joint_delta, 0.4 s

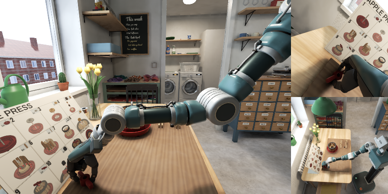R joints 33 12 3 55 3 -52 10, 681 -313 780, 0 1 -100, 95 -31 0, 22, tips 15 21 125, 16 72 125, 6 43 74, -10 40 66, -21 39 60. Torso joints 769. Base. Camera 595 99 1136, -28 -93 -24, -96 29 -1

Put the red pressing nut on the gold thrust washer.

R500500500500500500500492t499502500i499492500m500501500r500500500l500500500 B500500500
